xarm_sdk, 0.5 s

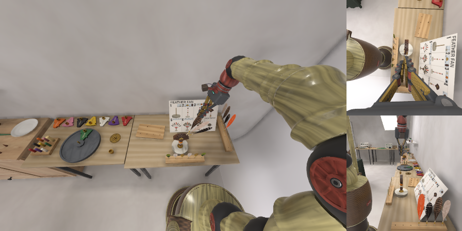R 466 117 443, -11 29 -95, 95 31 -1, 0. Base. Camera 49 206 938, 61 11 -79, 17 -98 0
arm.set_servo_cartesian([465.7, 117.4, 443.5, -179.3, -17.9, 107.9])
arm.set_gripper_position(1)
base.move(0.0, 0.0, 0.0)

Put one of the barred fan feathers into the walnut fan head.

arm.set_servo_cartesian([474.4, 130.8, 430.2, -179.8, -17.8, 103.2])
arm.set_gripper_position(0)
